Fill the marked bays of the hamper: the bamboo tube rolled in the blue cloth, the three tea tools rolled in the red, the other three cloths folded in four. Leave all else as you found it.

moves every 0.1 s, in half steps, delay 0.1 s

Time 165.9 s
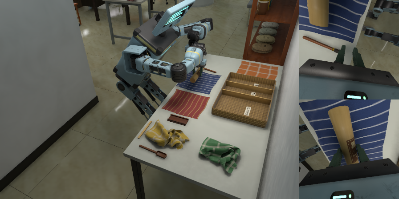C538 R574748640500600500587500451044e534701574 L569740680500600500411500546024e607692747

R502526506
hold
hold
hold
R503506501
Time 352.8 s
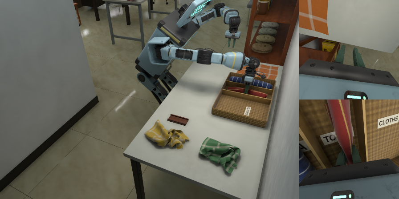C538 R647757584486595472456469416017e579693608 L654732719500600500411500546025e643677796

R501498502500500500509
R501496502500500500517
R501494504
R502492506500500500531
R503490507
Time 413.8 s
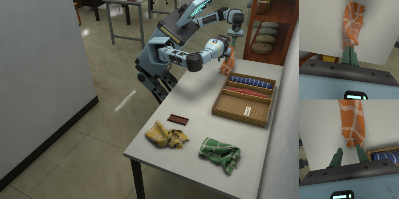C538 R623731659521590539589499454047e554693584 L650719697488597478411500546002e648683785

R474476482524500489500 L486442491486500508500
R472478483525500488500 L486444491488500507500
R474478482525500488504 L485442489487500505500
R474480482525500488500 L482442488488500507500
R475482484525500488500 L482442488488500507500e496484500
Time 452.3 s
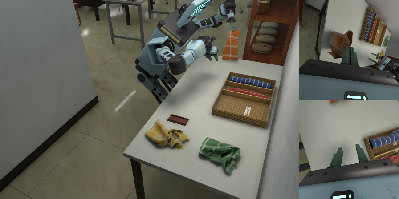C538 R605723651546583531580477444041e531687575 L655696719510580441462448424003e641706806

L497460503517502489500
L497462503517500489500e512452476
L497466503516500492500e505444485
L498468507516500492500e503444490
L500470506515500490500e498450490
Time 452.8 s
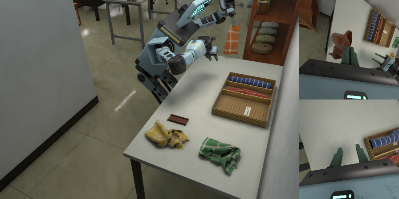C538 R605723651545583531580477444041e531687575 L654686721517587454457464417003e644693800

L500472504517500489500e496448491
L500472504518500491500e496448489
L500474506516500492500e495456491
L500484504509500495500
hold
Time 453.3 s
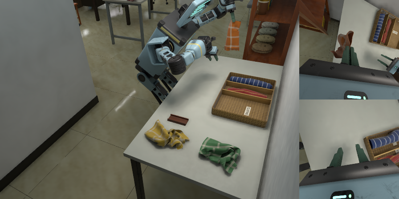C538 R605723651545583531580477444041e531687575 L654679722524591466455479413003e643682798

hold
hold
hold
hold
hold
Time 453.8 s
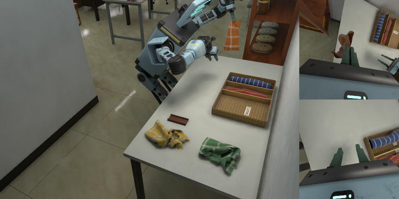C538 R605723651546583531580477444041e530687575 L654679722524591466455479413003e643682798

hold
hold
hold
hold
hold
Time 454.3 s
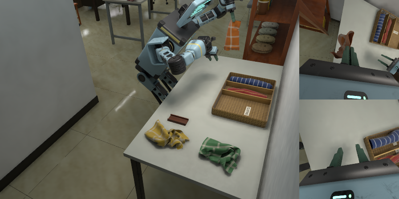C538 R605723651546583531580477444041e530687575 L654680722524591466455479413003e643682798

hold
hold
hold
hold
hold
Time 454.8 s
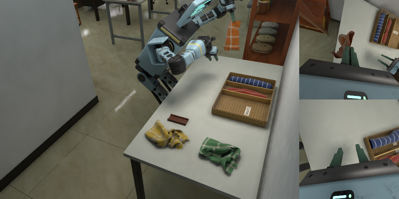C538 R605723651546583531580477444041e530687575 L654680722524591466455479413003e643682798

hold
hold
B500499500
B500497500
L500500500 B500495500
B500493500
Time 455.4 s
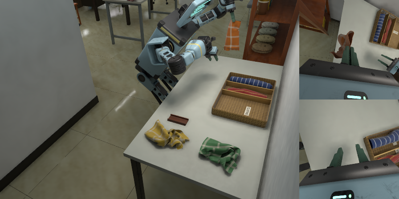C538 R604723650545583531580477444041e530687574 L654680721524591465455479413003e643682797

B500491500
B500489500
B500487500
B500485500
B500484500
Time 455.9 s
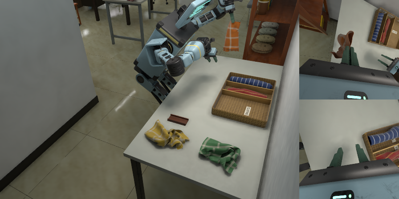C538 R602723645545583531580477444041e527687569 L651680715524591465455479413003e640682791

B500482500
B500480500
B500478500
B500476500
B500475500
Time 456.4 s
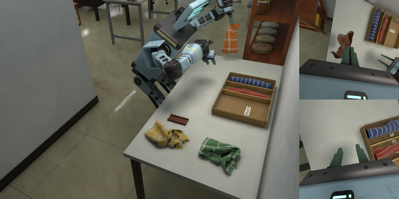C538 R597723635545583531580477444041e522687559 L646680706524591465455479413003e635682781

B500473500
B500472500
B500470500
B500469500
B500468500
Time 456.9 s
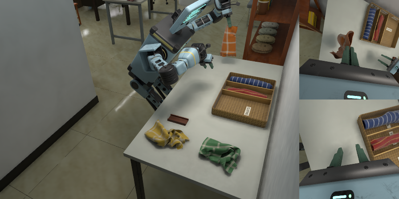C538 R589723621546583531580477444041e515687545 L639680692524591465455479413003e628682768

B500466500
B500465500
B500464500
B500463500
B500462500
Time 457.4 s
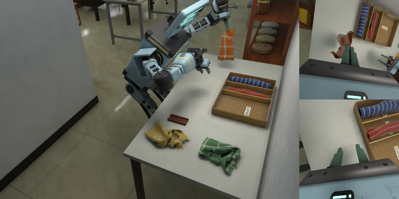C538 R581723604545583531580477444041e506687529 L630680675524591465455479413003e619682751

B500462500
B500461500
B500460500
B500460500
B500460500
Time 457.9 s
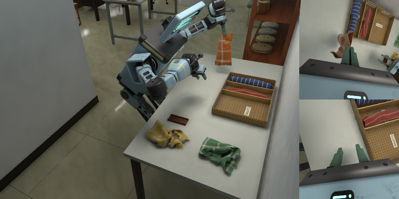C538 R571723585546583531580477444041e496687510 L620680656524591466455479413003e609682732

B500459500
B500458500
B500458500
B500459500
B500459500
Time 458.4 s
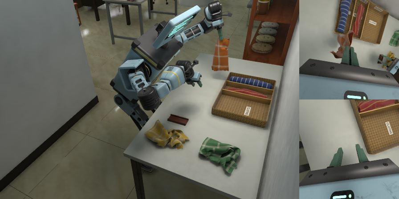C538 R561723566546583531580477444041e486687490 L610680637524591466455479413003e599682713

B500459500
B501459500
B501459500
B500460500
B500461500
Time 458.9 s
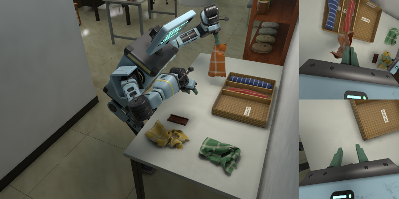C538 R551723546545583531580478444041e476687471 L600680617524591466455479413003e589682693

B500462500
B500462501
B500462501
B500464500
B500465499
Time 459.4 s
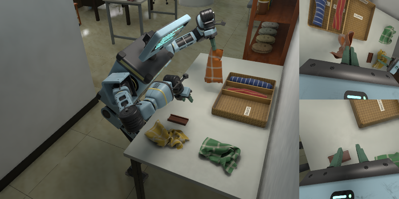C538 R541723528545583531580477444041e467687453 L591680599524591466455479413003e580682675

B500466500
B500467500
B500468500
B500470500
B500471500
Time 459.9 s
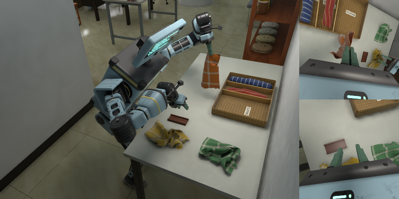C538 R533723513546583531580477444041e459687437 L583680584524591466455479413003e572682660

B500473500
B500474500
B500476500
B500478500
B500480500
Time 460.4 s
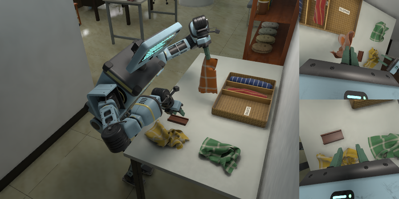C538 R527723501546583531580477444041e453687425 L577680572524591466455479413003e565682648

B500481500
B500482500
B500484500
B500487500
B500489500
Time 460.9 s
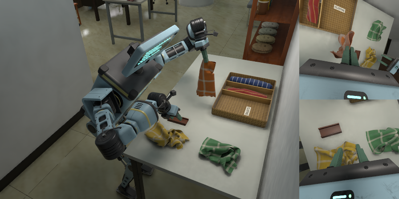C538 R523723493546583531580477444041e449687417 L572679564524591466455479413003e561682640

B500491500
B500492500
B500494500
hold
B500499500
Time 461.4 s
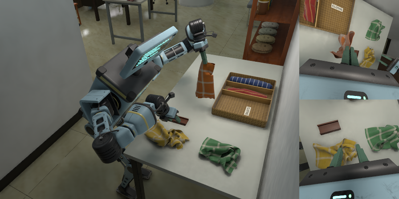C538 R521723489546583531580477444041e447687414 L571679560524591466455479413003e560682636

hold
hold
hold
hold
hold
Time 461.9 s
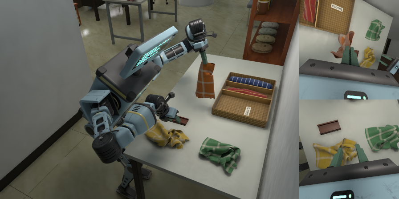C538 R521723490545583531580477444041e447687414 L571680561524591466455479413003e560682636

hold
hold
hold
hold
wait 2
L509500501
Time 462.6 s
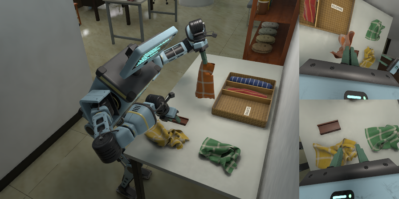C538 R521723489545583531580477444041e447687414 L571680560524591466455479413003e560682636

L519500504e495494508
L524500506e494494511
L526498505e495494508
L526498505e496494506
L527498504e495494508
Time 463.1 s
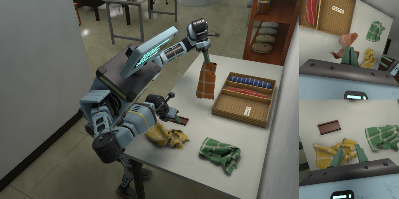C538 R521723490546583531580477444041e447687414 L576679561524591466455479413003e558681638

L530498505e493490509
L532498505e495490504
L533498507
L534500506
L539500506
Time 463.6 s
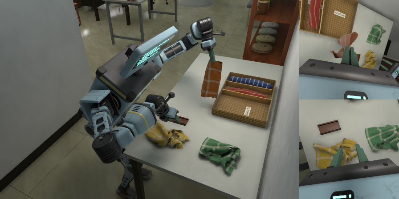C538 R521723489545583531580477444041e447687414 L584679563524591466455479413003e558679639

L541500506
L542498507
L542498509
L544500509
L546502508
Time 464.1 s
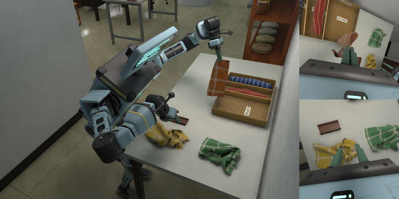C538 R521723489546583531580477444041e447687414 L595679565524591466455479413003e559680637

L546502508
L544502509
L544504509
L544508509
L542510507
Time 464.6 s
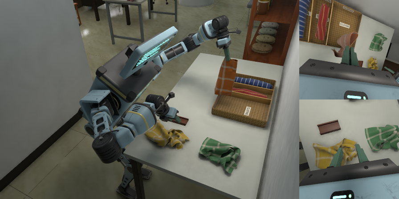C538 R521723489546583531580477444041e447687414 L608680567524591465455479413003e560680633

L538512509
L535514508
L531518507
L526522505
L521524505
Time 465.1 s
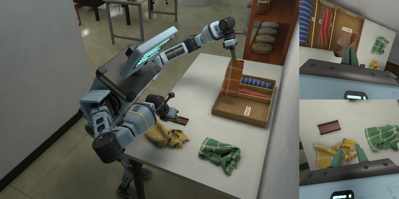C538 R521723489545583531580477444041e447687414 L617684569524591465455479413003e561682632

L516524502
L511524502e500506506
L507526502e498508511
L503524503
L503524501
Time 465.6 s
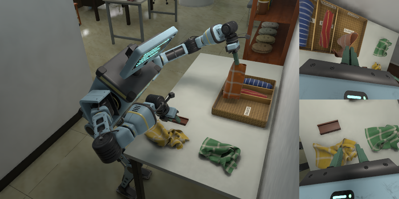C538 R521723489546583531580477444041e447687414 L620690570524591465455479413003e561684633

L502520499
L500514500
hold
hold
hold
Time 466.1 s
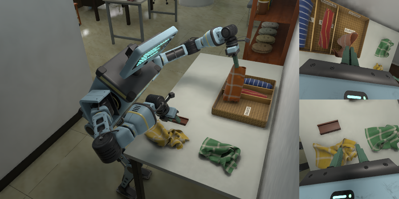C538 R521723490545583531580477444041e447687414 L621694570524591465455479413003e561686635

hold
hold
hold
hold
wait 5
L502514493
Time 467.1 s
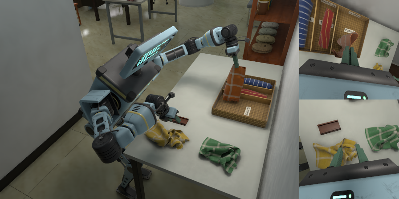C538 R521723489545583531580477444041e447687414 L620694570524591465455479413003e561686635

L501528487
L496532484
L493528483
L490526480501500502500
L489526476
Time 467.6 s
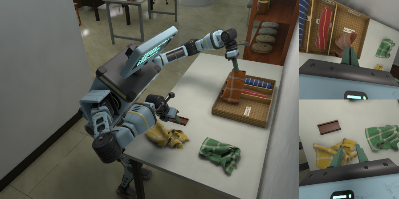C538 R521723490545583531580477444041e447687414 L620701566524591466455479413003e562690635

L488522475
L486520475
L486522475
L485522473
L488522475501502502500
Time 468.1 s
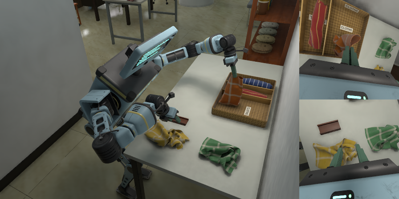C538 R521723490545583531580477444041e447687414 L616707559523591466455479413003e563692633

L488522475e502500495
L489522476e503502492
L487522477e501506497
L487526477e502510495
L489524478
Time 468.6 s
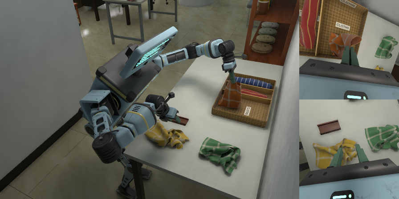C538 R521723489546583531580477444041e447686414 L613713553522591466455479413003e563694632

L489528478501500502500
L490528480
L489526478
L490526480
L490528480
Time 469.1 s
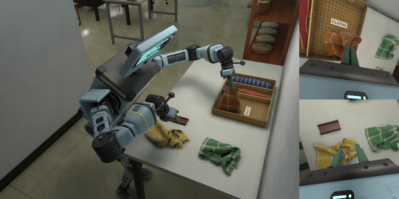C538 R521723490545583531580478444041e447686414 L610720547522592466455479413003e564697630

L490530480
L490530480501500502500
L492530484
L495532493
L501532502
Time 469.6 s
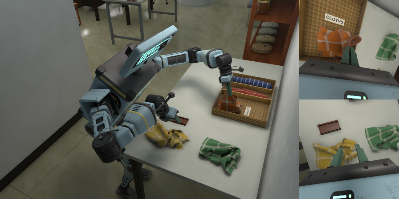C538 R521723489545583531580477444041e447686414 L607728542521592467455479413003e565700628

L506532510
L508528514
L504518511
hold
hold
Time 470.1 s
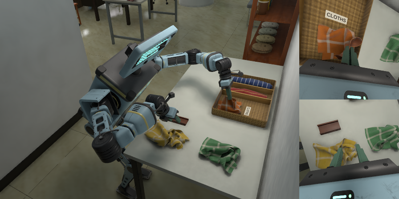C538 R521723490545583531580477444041e447686414 L608735545521592467455479413003e564703630

hold
hold
hold
hold
hold
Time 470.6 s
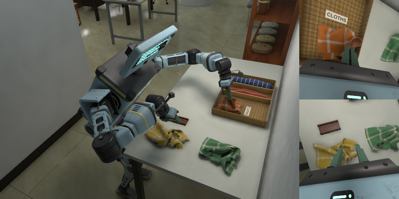C538 R521723489545583531580477444041e447686414 L608735545521592467455479413003e564703630

Re501508497 L501504508501498502500e501508504
L502508516500496504500e499510509
L503514525498494507500
L505512528497494508500
L502520533497494508500
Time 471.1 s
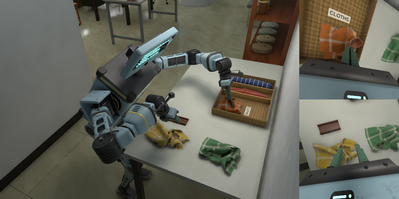C538 R521723489546583531580477444041e447687414 L609737549519592467459477412003e563705634

L503518535498494507500
L502518533498494507500
L502518532498494507500
L500516528498494507500
L500512522498494507500
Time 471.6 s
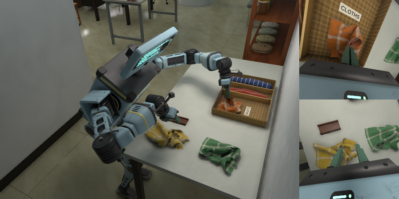C538 R521723489545583531580477444041e447687414 L610741557514593466466472410003e560707640

hold
L501502504
hold
L500500500
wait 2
L499498509501500502500
L497498520501502504500
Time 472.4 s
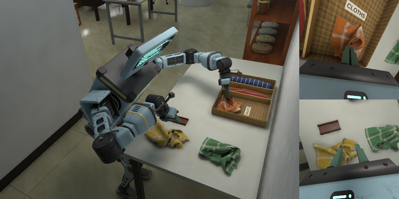C538 R521723489545583531580477444041e447687414 L610743560513593466468471410003e560708641

L498500529502502506500
L498502533503502507500
L499506530
L501510523504502505500
L504512511503502501500
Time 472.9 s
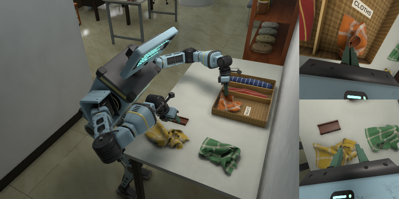C538 R521723490545583531580477444041e447687414 L609743567508594467468471410003e558707644

L508514503501502497500
L511518500502504495500
L514520499502504495500
L518520495500504494500
L519518495500504494500
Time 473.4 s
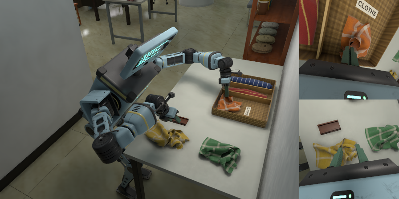C538 R521723489545583531580477444041e447687414 L612747568509595469465474410003e558709644

L517516493502502495500
L513512495502502495500
L507506497500502496500
hold
hold
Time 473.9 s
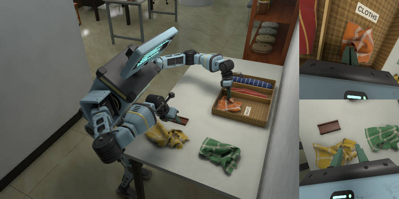C538 R521723489545583531580477444041e447687414 L615751567513594469461476411003e559710642

hold
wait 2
L500490496502500499500
L502480493503502497500
L502476489505502496500
L501476485505502496500
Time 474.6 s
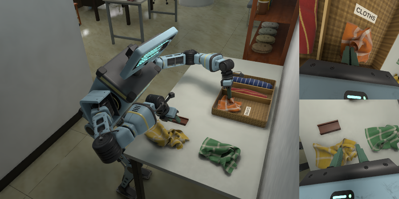C538 R521723489545583531580477444041e447687414 L616748566514594470460478411003e560709641

L500472483505500496500e509482484
L498470484503500497500
L496466480505502496500
L497466475505502496500
L495464472505502496500
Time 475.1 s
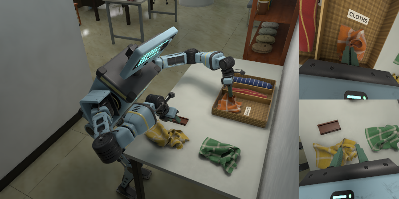C538 R521723490545583531580477444041e447687414 L615740561517595474458483411003e562705636

L495466470505502496500
L491466467505502496500
L491468465503502497500
L491472465503502497500
L491476465504502494500
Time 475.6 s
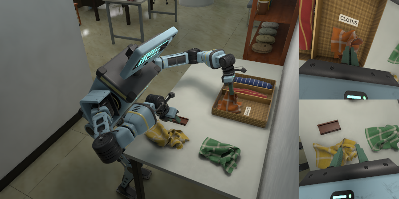C538 R521723489545583531580477444041e447687414 L613731552520595477456488411003e565701627

L490480468
L488484468505502496500
L489488472505500496500e505486474
L489490472505502496500e504484477
L491494476503502497500
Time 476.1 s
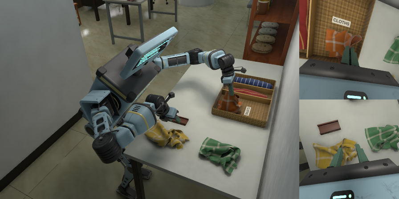C538 R521723489546583531580477444041e447687414 L610726544524595481455494411003e566698620

L492498479503502497500
L495498487
hold
hold
hold
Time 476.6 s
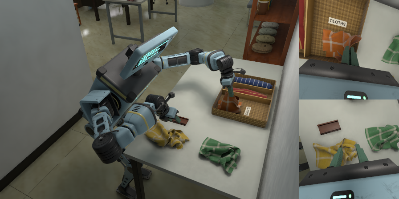C538 R521723489545583531580477444041e447687414 L609726540525595482454496411003e567697618

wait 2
L503508507495496504500
L507516512489494511500
L508516516485494512500
L509510518485494512500
L509506518485494512500
